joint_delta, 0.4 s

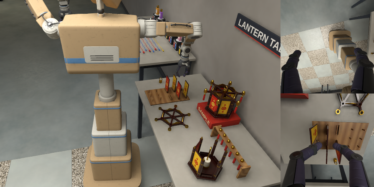R joints 66 81 -106 86 -50 -1 -5, 242 -575 243, 0 0 -100, -18 98 0, 25, tips 0 -21 146, 0 21 146. L joints 132 38 -112 112 -83 32 -111, 353 280 571, 0 0 -100, 0 -100 0, 126, tips 0 75 146, 0 -74 147. Torso joints 761. Base. Camera -1242 -140 1231, 79 -6 -62, -5 -100 2

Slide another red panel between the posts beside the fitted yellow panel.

R441426487413568523509500i500500500 L500499500499500500499500 B500500500
